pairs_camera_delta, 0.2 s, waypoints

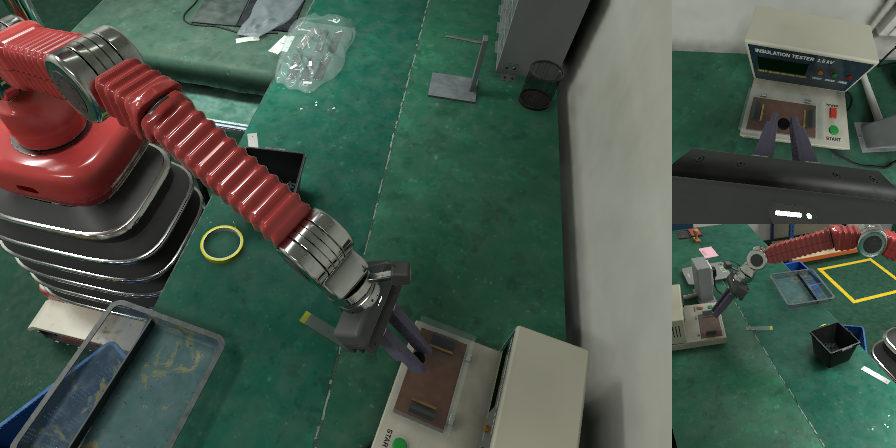R 131 209 751, 58 66 49, -39 74 -54, 22. Camera 827, 0 -59 -81

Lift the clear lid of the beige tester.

position x=+5 y=-4 z=-9 rotation rx=-0.5 ry=+1.6 rz=-1.2 grip=-4
